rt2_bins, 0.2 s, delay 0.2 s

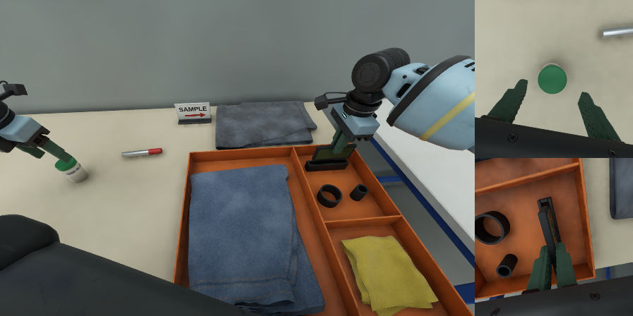R 627 -140 95, 1 0 -100, 94 35 1, 8. L 377 562 112, 17 2 -98, 11 -99 0, 70. Base. Head 16 48. Camera 201 22 456, 64 18 -74, 28 -96 0

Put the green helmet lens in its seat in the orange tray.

0 127 129 125 128 128 128 242 128 128 128 128 128 128 92 128 128 128 128 128
